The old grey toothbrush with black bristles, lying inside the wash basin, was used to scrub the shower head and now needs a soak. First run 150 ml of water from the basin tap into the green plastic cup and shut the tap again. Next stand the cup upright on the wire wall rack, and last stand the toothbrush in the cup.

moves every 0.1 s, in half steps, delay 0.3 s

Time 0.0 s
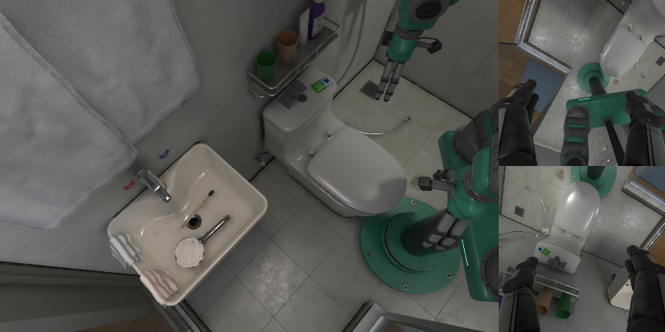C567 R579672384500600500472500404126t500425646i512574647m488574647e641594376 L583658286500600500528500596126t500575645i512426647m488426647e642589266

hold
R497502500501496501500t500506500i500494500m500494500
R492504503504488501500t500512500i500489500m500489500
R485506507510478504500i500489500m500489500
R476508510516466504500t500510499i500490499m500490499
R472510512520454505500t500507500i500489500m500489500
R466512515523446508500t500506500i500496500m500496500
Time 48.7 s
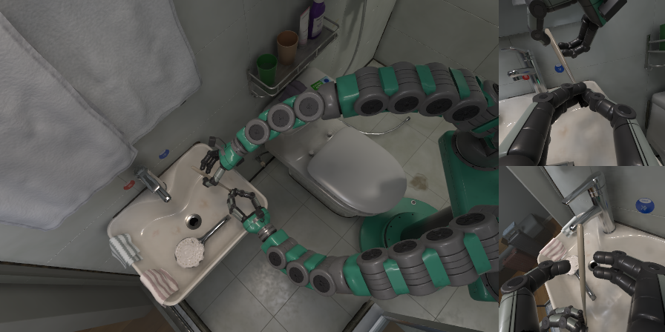C567 R446715330422551464486541590029t500477630i512523631m488522631e560657359 L468734320438500578576524561000t500508645i512499644m488488647e561695257

Rt500504500i500495500m500495500
Ri500495500m500495500
Rt500503500i500495500m500495500
Rt500504500i500495500m500495500
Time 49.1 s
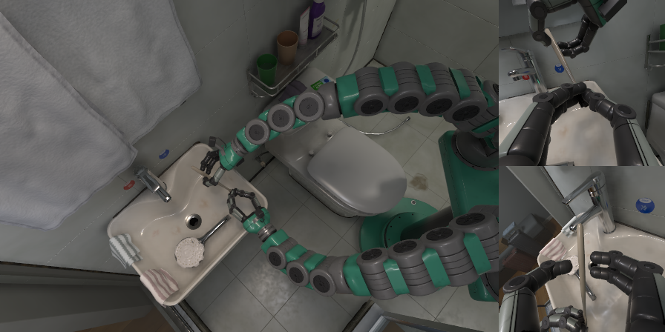C567 R446715329422551464486541590021t500480630i512518631m488517631e560658359 L468734320438500578576524561000t500508645i512499644m488488647e561695257

Rt500504500i500495500m500495500
Rt500504500i500495500m500495500
Rt500504499i500495500m500495500
Rt500504499i500495500m500495500
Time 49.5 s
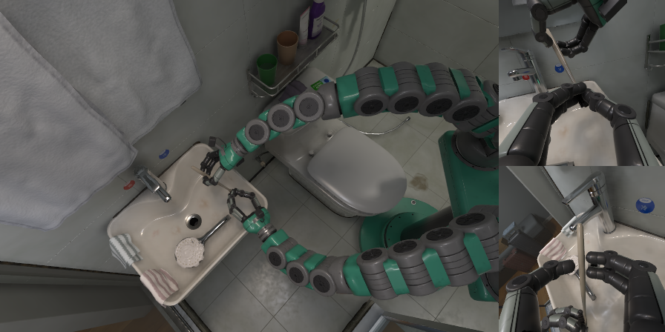C567 R446715329422551464486541590011t500484630i512512631m488512631e560658359 L468734320438500578576524561000t500508645i512499644m488488647e561695257

Rt500500499i500495500m500500499
Rt500502499i500499499m500499499
Rt500504497i500498498m500497498
Rt500505497i500498497 Lt500492497m500516493
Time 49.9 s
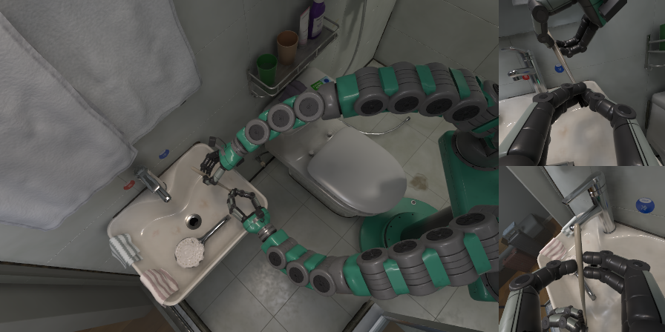C567 R446715329422551464486541590005t500486630i512508632m488508631e560658359 L468734320438500578576524561000t500508645i512499644m488488647e561695257

Rt500506497i500496498m500496498
hold
Rt500505498
hold
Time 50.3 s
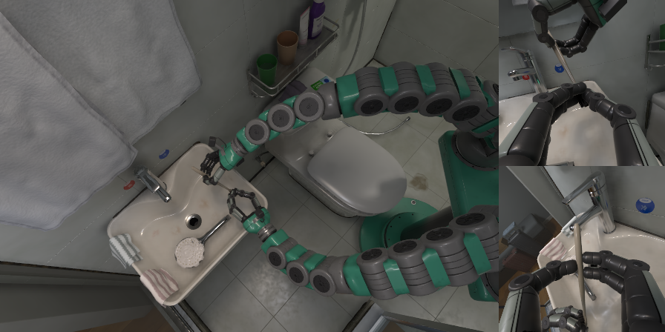C567 R446715329422551464486541590004t500487629i512508630m488508630e560658359 L468734320438500578576524561000t500509646i512499644m488489647e561695257

hold
hold
hold
hold
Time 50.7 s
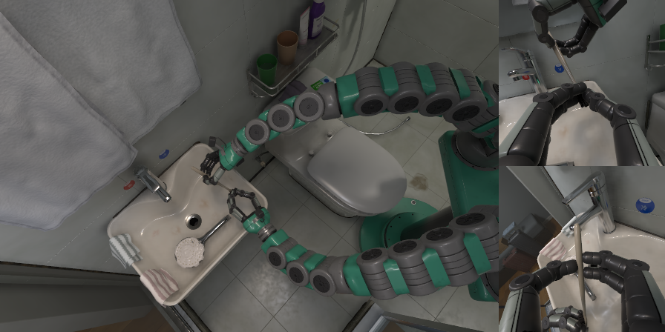C567 R446715329422551464486541590004t500487630i512508631m488508630e560658359 L468734320438500578576524561000t500509646i512499644m488489647e561695257

hold
hold
hold
Lt500494498m500510496
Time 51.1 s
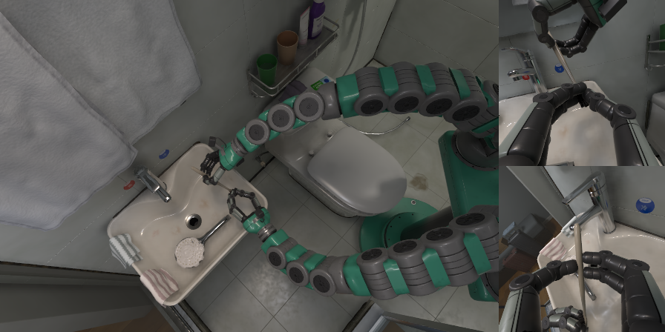C567 R446715329422551464486541590004t500487630i512508631m488508630e560658359 L468734320438500578576524561000t500509646i512499644m488489647e561695257

Lt500499499i500501500m500502499
Lt500501500i500499500m500499500
Lt500502500i500498500m500499500
Lt500502500i500497500m500499500
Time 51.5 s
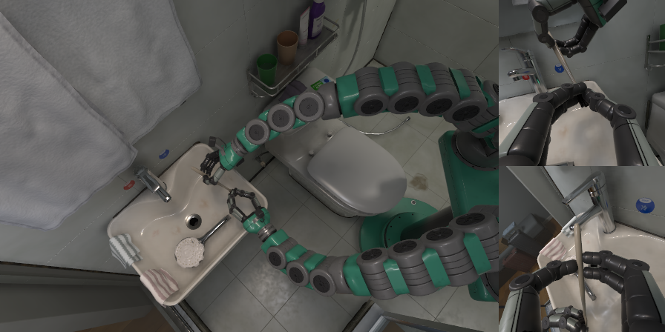C567 R446715329422551464486541590004t500487630i512508631m488508630e560658359 L468734320438500578576524561000t500509646i512499644m488488647e561695257

Lt500503500i500496500m500498500
Lt500507499i500490501m500493499
Lt500512500i500484502m500488499
Lt500512500i500483502
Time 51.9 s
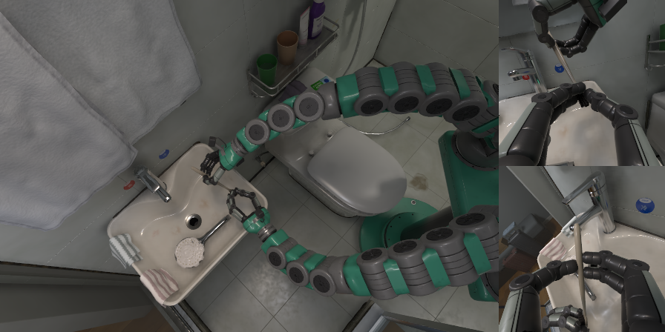C567 R446715329422551464486541590004t500487630i512508631m488508630e560658359 L468734320438500578576524561003t500512646i512496644m488486647e561695257

Lt500508500i500487502m500495500
hold
hold
hold
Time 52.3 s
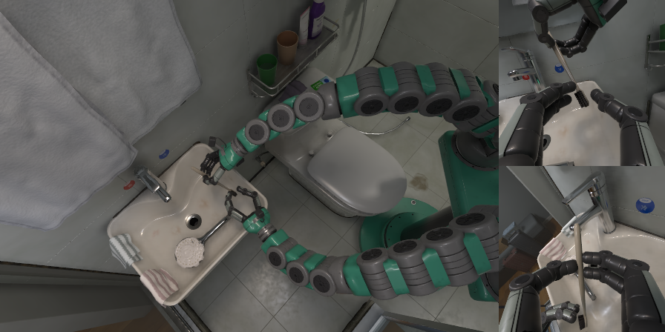C567 R446715329422551464486541590004t500487630i512508631m488508630e560658359 L468734320438500578576524561029t500524646i512480646m488476647e561695257

Li500499500
hold
hold
L501500496
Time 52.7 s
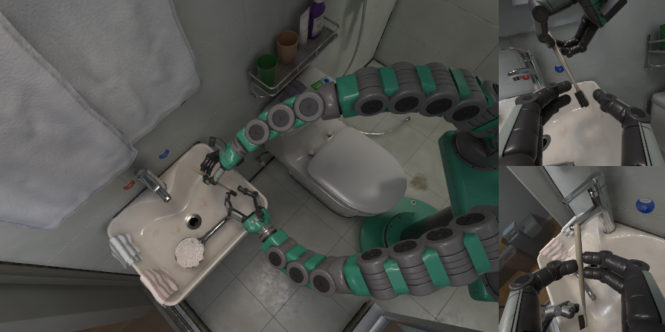C567 R446715329422551464486541590004t500487630i512508631m488508630e560658359 L468734320438500578576524561031t500525645i512477647m488476647e561695257

L508502489
L515502479e504488465
Rt500504498i500496497 L524502470e503482448
L528504466e505482443
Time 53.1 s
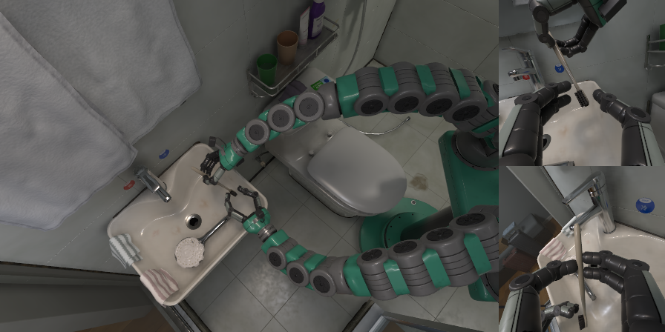C567 R446715329422551464486541590004t500487630i512508631m488508630e560658359 L469734319438499578576524561031t500525645i512476647m488476647e562695256

L524502467e506486450
L518502476499502499500e504488465
L508500486
hold
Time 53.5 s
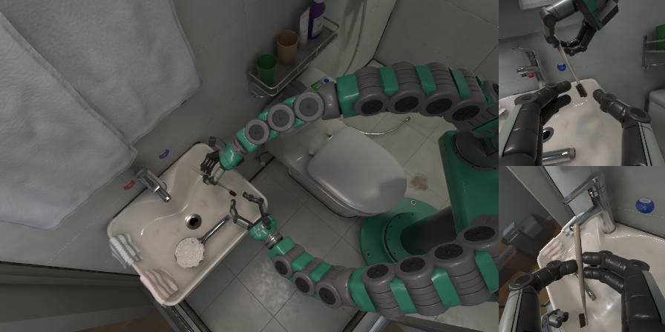C567 R446715330422551464486541590004t500487630i512507630m488508630e560658360 L474734313437499578575524561031t500525645i512476647m488476647e563692246

hold
hold
hold
hold
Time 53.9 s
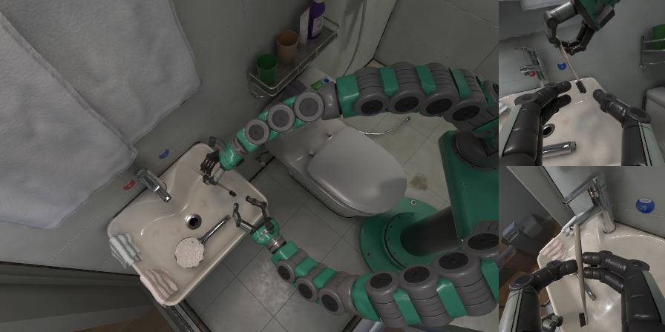C567 R446715329422551464486541590004t500487630i512507630m488508630e560658359 L475734311438500578576524561031t500525645i512476647m488476647e563691243

L500502500
hold
hold
hold
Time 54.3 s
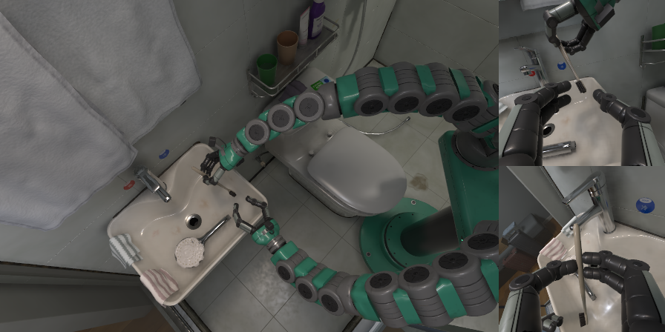C567 R446715329422551464486541590004t500487630i512507630m488508630e560658359 L475734311438500578576524560031t500525645i512476647m488476647e563691243

R507492510503502503500
R514482522504504504500
R526466542507510507500
R535450559510514510500
